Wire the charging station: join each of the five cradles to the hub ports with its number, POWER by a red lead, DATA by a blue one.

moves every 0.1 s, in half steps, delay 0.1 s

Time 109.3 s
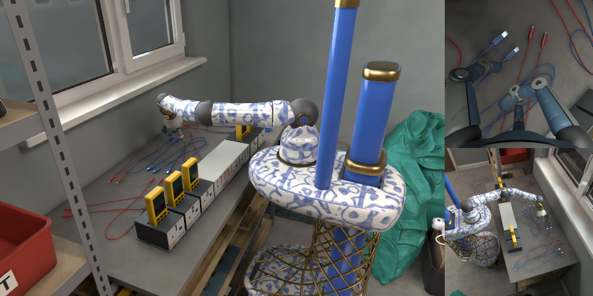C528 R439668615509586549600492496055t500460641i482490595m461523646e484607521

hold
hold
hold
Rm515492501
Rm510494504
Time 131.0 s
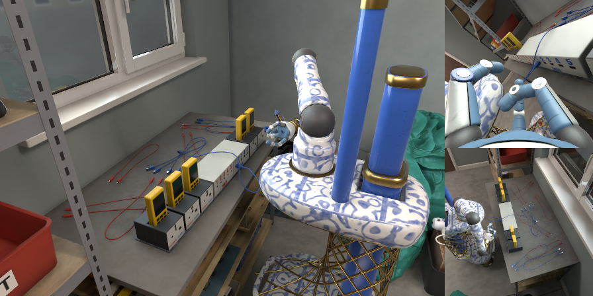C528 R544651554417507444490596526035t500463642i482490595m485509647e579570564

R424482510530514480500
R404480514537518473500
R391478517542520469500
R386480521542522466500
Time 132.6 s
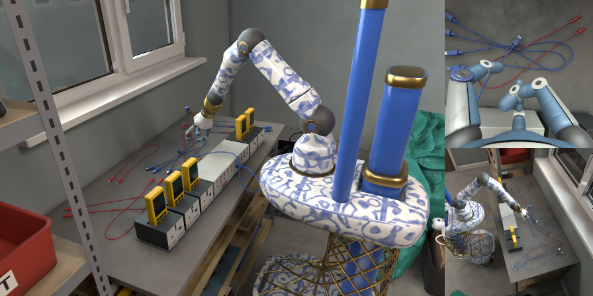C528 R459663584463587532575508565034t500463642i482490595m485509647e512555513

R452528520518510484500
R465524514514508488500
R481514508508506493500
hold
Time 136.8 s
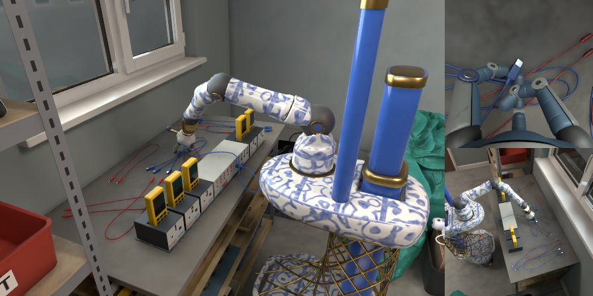C528 R446682593473586543572489568017t500476643i482490595m497503644e498580511

Rt500521498m497497502
Rt500526492m497492501
Rt500530484m497485498
Rt500530484m500480495
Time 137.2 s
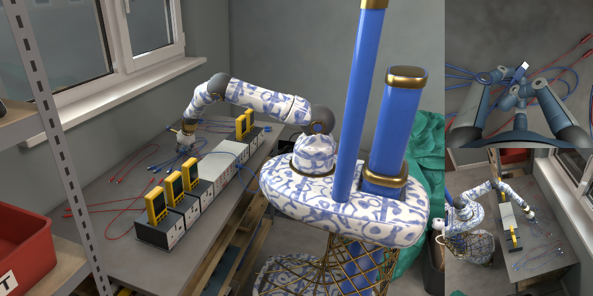C528 R446681593473586543572489568015t500487647i482490595m496512647e498580510

Rt500530483m505477491
hold
hold
hold
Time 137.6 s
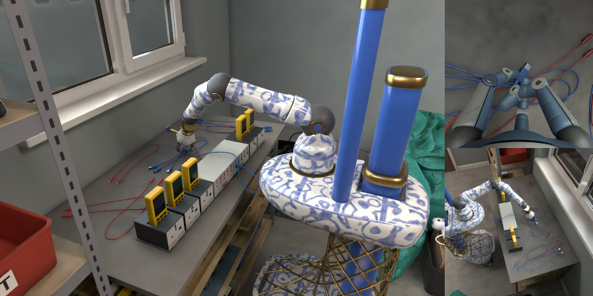C528 R446681593473586543572489568014t500493646i482490595m495517647e498580510

hold
hold
R503484503
R503464503
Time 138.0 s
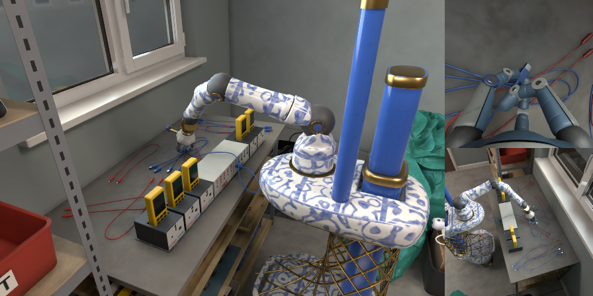C528 R446680593473586543572489568014t500495646i482490595m493518648e498579510

R498448501
R499444498
R500452500
R500464500e501488483
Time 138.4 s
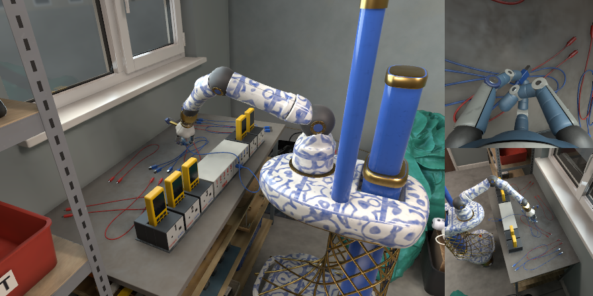C528 R446669593473586543573489568015t500497645i482490595m489519650e499573507

R500480500e498498486
Re499500496
hold
hold
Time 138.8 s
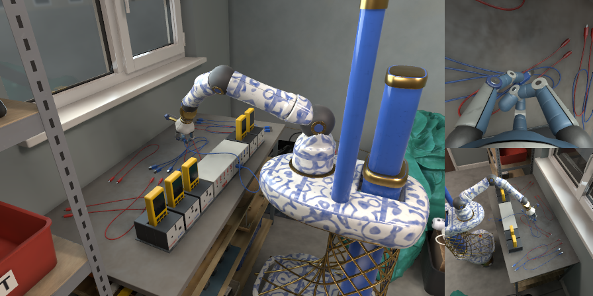C528 R446667593473586543573489568020t500513634i482490595m480502650e499572506

Rt500483506m519488490
Rt500485505m508495495
Rt500485505m502497498
Rt500485503
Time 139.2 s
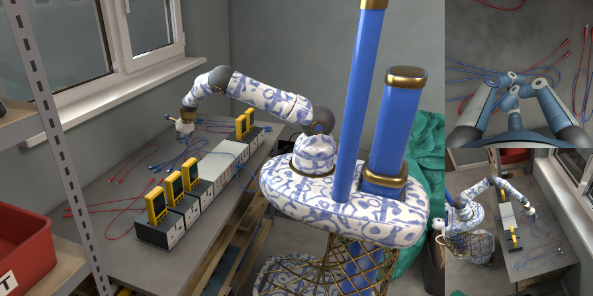C528 R446667593473586543573489568010t500503635i482490595m491487641e499572506

Rt500489505
Rt500495505
hold
Rt500499504
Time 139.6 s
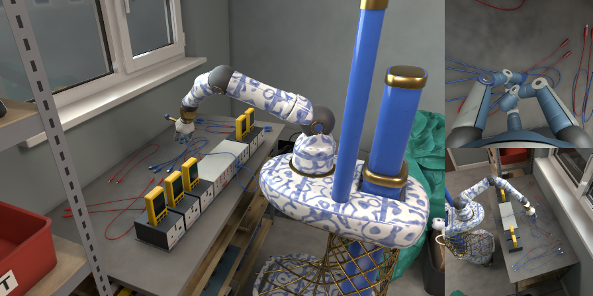C528 R446667593473586543573489568011t500498637i482490595m490486642e499572506

Rt500498504
Rt500497504m505501498
hold
hold
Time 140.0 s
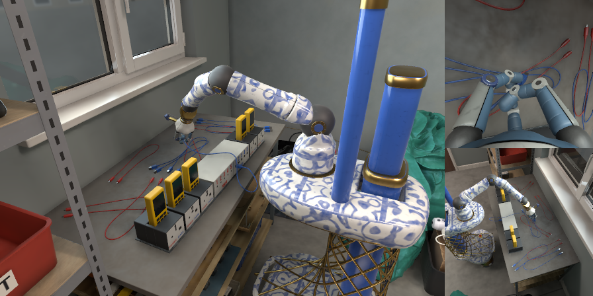C528 R446667593473586543573489568009t500499639i482490595m489487642e499572506

hold
R494502500500492500500
R487504498500484500500
R480504496500474500500
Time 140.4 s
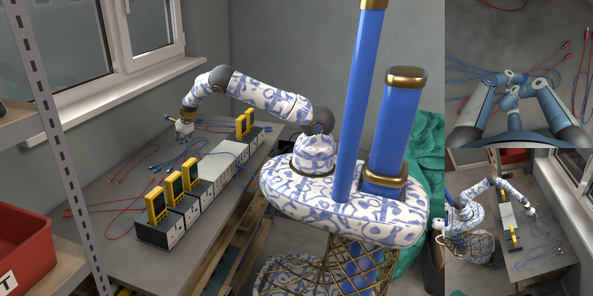C528 R445667593471586541568489572009t500499639i482490595m489487642e500572508

R476506494501466502500
R476506494501464502500
R474504494498462501500
R474504494498462501500
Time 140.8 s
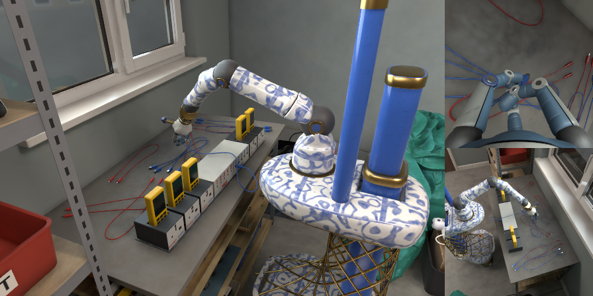C528 R439669591461586533547488587009t500499639i482490595m489487642e504570517

R475506495498462501500
R476506494498464501500
R478508495498468501500
R483516496498476501500
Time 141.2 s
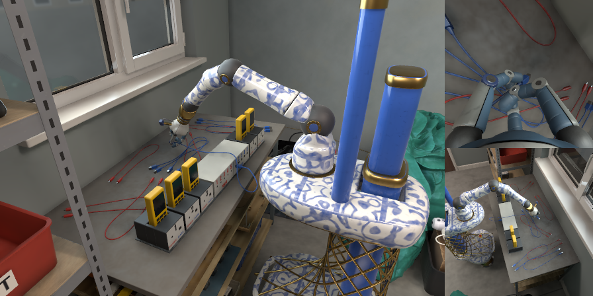C528 R433670590454586521522489597010t500499639i482490595m489487642e507572526

R490524498501486502500
R496528498500494500500
R499526498500498500500
R499522498
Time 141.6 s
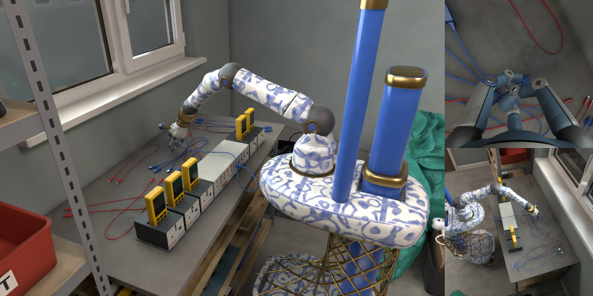C528 R432676589452586518516488598010t500499639i482490595m489487642e507576529

R500514500
hold
hold
R500500500
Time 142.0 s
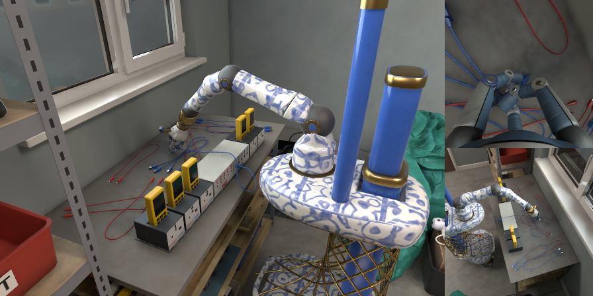C528 R432678589452586518516488598010t500499639i482490595m489487642e507578529

hold
hold
Rt500493502m500517504
Rt500484502m498520501
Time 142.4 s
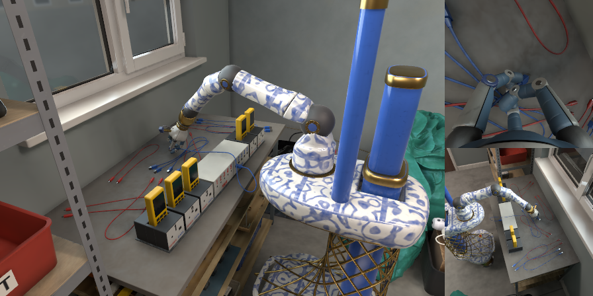C528 R432678589452586518516488598009t500499639i482490595m489489643e507578529

Rm498519501
Rt500484502m493513500
Rt500482502m487510502
Rt500481502m485509502
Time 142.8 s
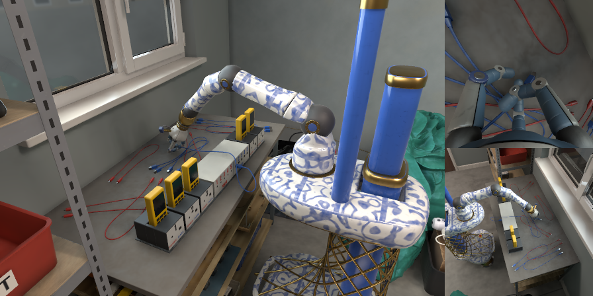C528 R432678589452586518516488598026t500478642i482490595m482510645e507578529

Rt500480501m484510502
Rm487508501
hold
hold
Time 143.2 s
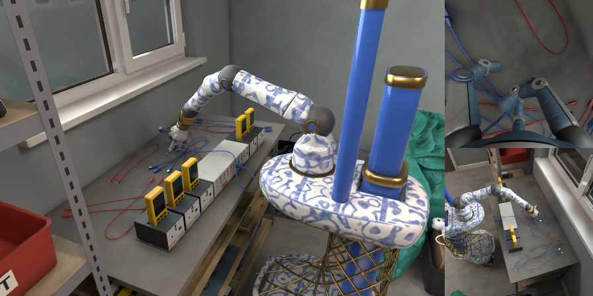C528 R432678589452586518516488598052t500459643i482490595m466520647e507578529

hold
Rt500501499
hold
Rt500502499
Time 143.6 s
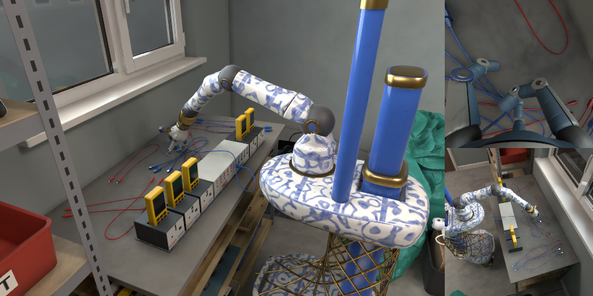C528 R432678589452586518516488598053t500459643i482490595m464520647e507578529

Rt500501499
R500496500t500501499
R500476500
R503458500500504500500
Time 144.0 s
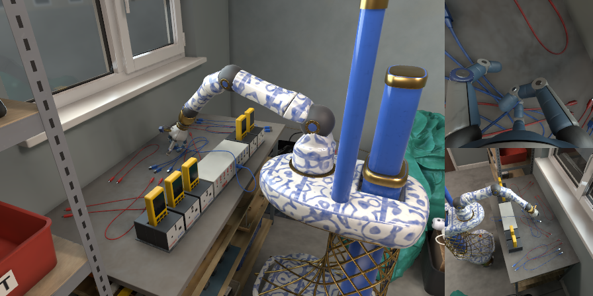C528 R432676589452586518516488598052t500460641i482490595m464520647e507576529

R510460502498516501500
R515476505498528501500
R519488507497534500500
R519492507497536500500
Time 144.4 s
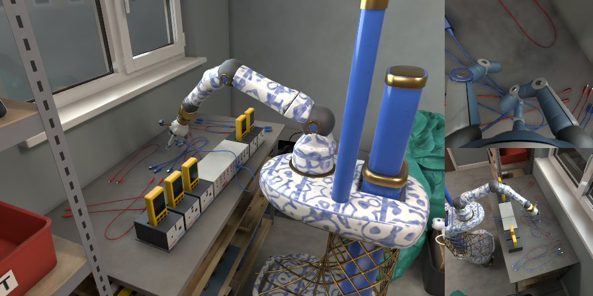C528 R435670590455586525533490594052t500460641i482490595m464520647e507571524

R519494507499538498500
R519496507499538498500
R519496507500536500500
R519496507500536500500
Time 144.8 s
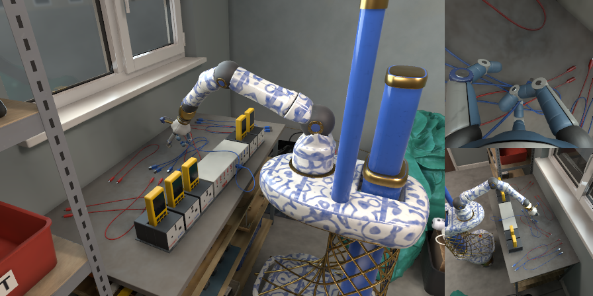C528 R439669592463586535558492581052t500460641i482490595m464520647e503571515

R515496505500530500500
R511498504500522500500
R511498504500516500500
R507498502499512498500
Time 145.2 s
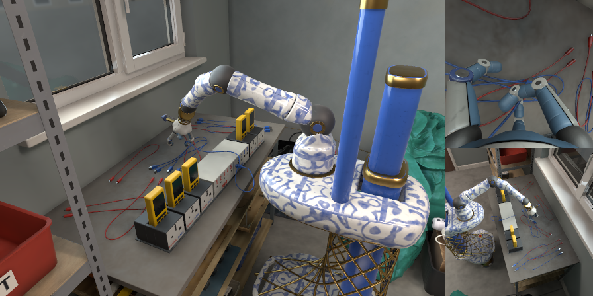C528 R442668594470586541572493569052t500460641i482490595m464520647e500573509

hold
R500500500500502500500
hold
hold
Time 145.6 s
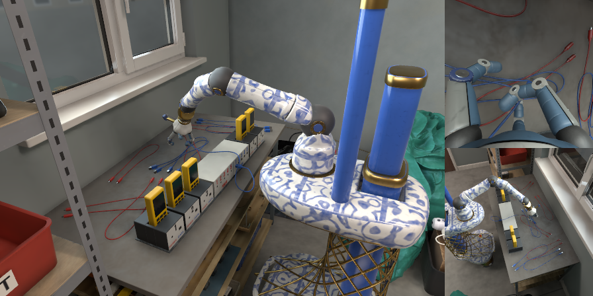C528 R443668594471586541574493567052t500460641i482490595m464520647e499574508

hold
R484502500
R464504502
R443508504
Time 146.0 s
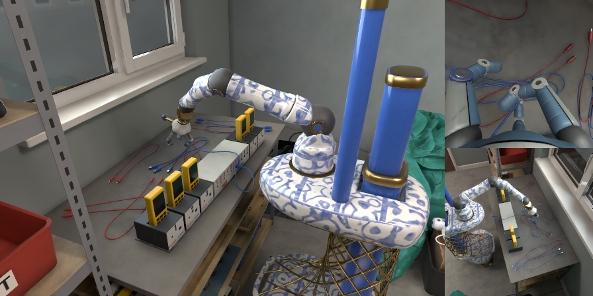C528 R439669594471587541574493567052t500460641i482490595m464520647e498578508

R433510505
R437510504
R449506502
R462506501
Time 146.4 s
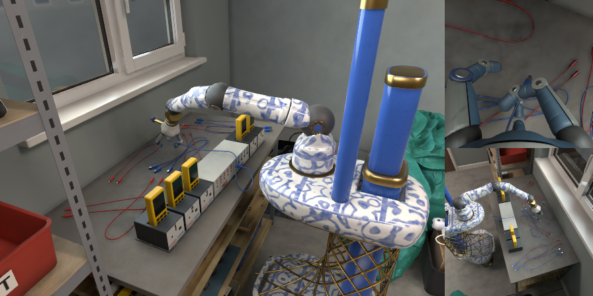C528 R426670595472587541574492567052t500460641i482490595m464520647e495591512

R474508501
R486510499
R494510500
R498506501
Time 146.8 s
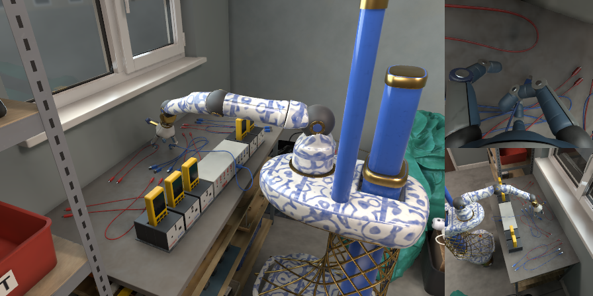C528 R422672595471586541574492567052t500460641i482490595m464521647e495596514

hold
hold
hold
Rm489507500
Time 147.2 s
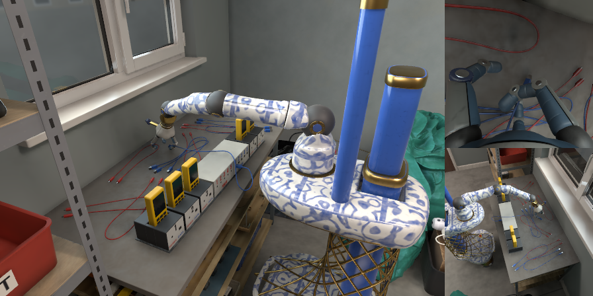C528 R422673595471586541574493567052t500460641i482490595m464521647e495596514

Rm479512500
Rm484509501
Rm489507501
Rm492505501
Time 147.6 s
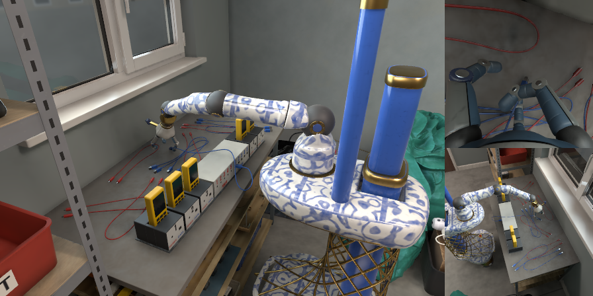C528 R422673595471586541574493567066t500460641i482490595m446531648e495596514

Rm492505500
Rm492504500
Rt500501499m492504499
Rm492504499
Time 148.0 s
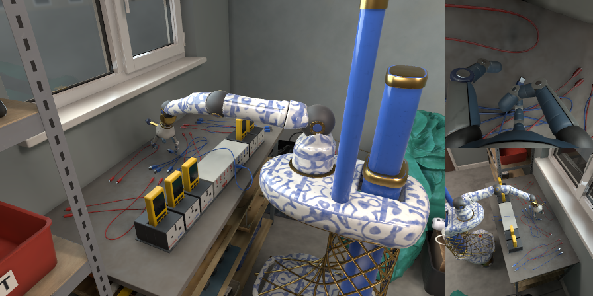C528 R422673595471586541574493567074t500460641i482490595m436537648e495596514

Rt500501499m493504499
Rt500501499m496503499
Rt500501499
R500496500
R504480499
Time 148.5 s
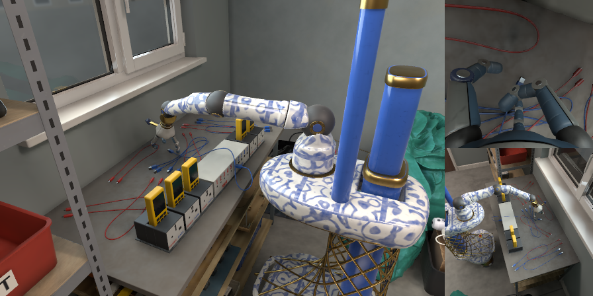C528 R422673595471586541574493567078t500462640i482490595m429541647e495596514

R511464498
R540470492502500499500
R571488484503502497500
R571498481503502495500e503442458
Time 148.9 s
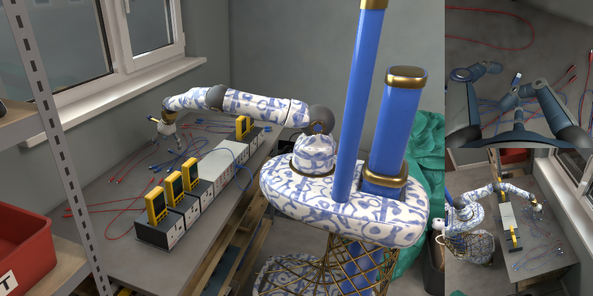C528 R428667594471586542574492567078t500462639i482490595m429541647e496584508

R558502485e504462470
R542504493
R532502494
hold
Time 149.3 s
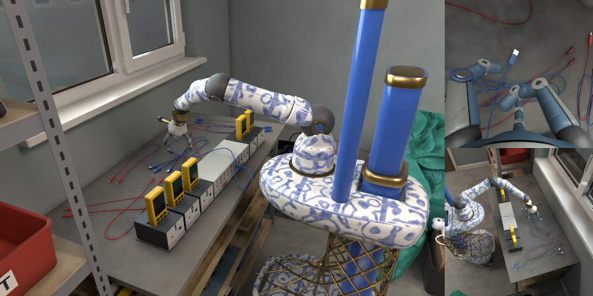C528 R439668591473586543574490567078t500462639i482490595m429541647e497576504

R504500499502500499500
hold
hold
Rm503498500
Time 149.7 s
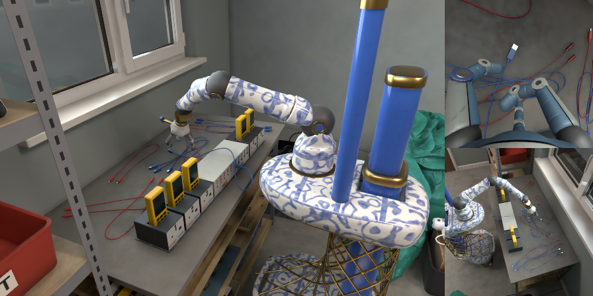C528 R441668590473586544574489567078t500462639i482490595m429541647e497576503

Rm511493503
Rm524486506
Rm524486505
Rm524486502
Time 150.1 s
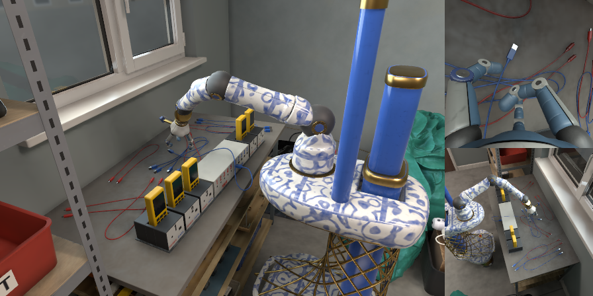C528 R441668590474586544574489567063t500462639i482490595m449530652e497576503

Rm524486499
Rm524486497
Rm521488496
Rm519489496
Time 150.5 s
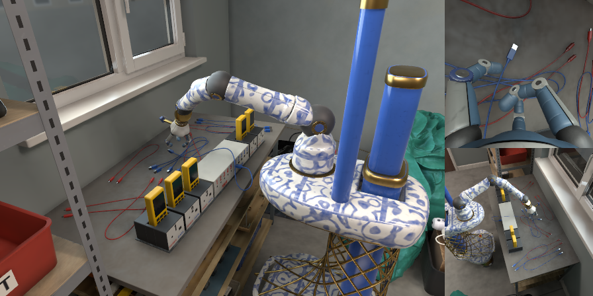C528 R441668590474586544574489567041t500462639i482490595m477514650e497576503

Rt500499501m517490495
Rt500498501m515492495
Rt500498502
Rm505497498
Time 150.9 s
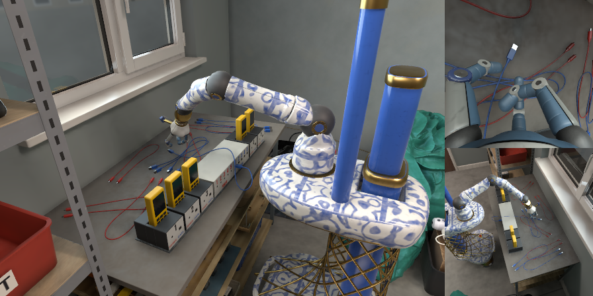C528 R441668590474586544574489567029t500460641i482490595m494504645e497576503

Rt500499502
Rt500499501
Rt500499501
Rt500499501
hold
Rt500499500
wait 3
R489512509500504500500
R477526520500506500500
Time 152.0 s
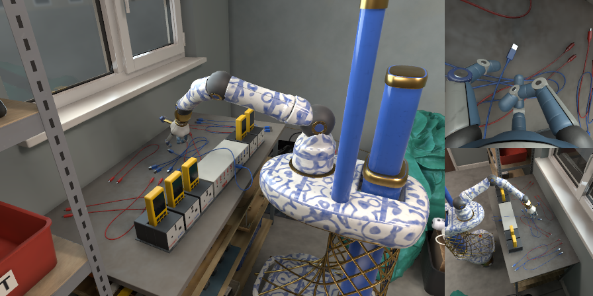C528 R440668591474586544574489566029t500458643i482490595m496502644e496578504

R471536525500506500500
R474540522500506500500
R483538514
R491532508
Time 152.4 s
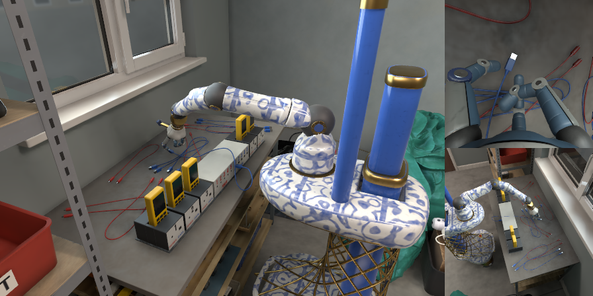C528 R435676595476586545577489563029t500458643i482490595m496502644e494591508

R497522503
R500516500
R500512500
R500510500
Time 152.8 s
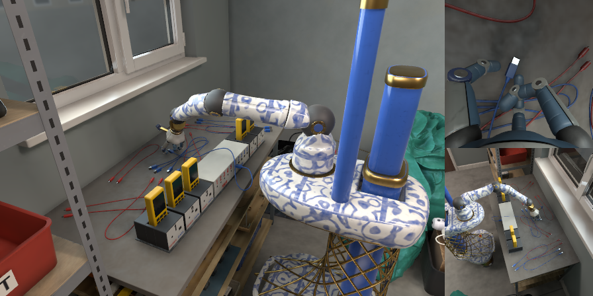C528 R434681596476586545577489563029t500458643i482490595m496502644e494594509

Rt500502499
Rt500503498
Rt500502498
hold
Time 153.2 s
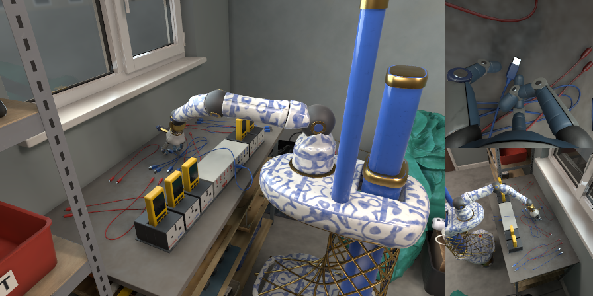C528 R434682596476586545577489563027t500460641i482490595m496502644e494594509

Rt500501499
R501500502502502499500
R501498502t500501499
Rt500501499
